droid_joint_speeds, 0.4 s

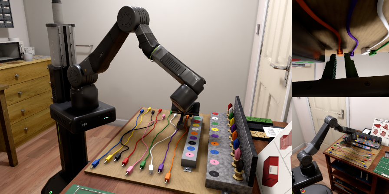R joints -11 59 63 51 85 54, 567 235 33, -39 71 -58, -87 -49 0, 17. Torso joints 391. Camera 1119 -547 407, -69 66 -30, 69 73 0

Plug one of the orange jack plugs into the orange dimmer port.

[-0.02, 0.04, 0.01, 0.04, -0.02, -0.03, 0.85, 0.000]
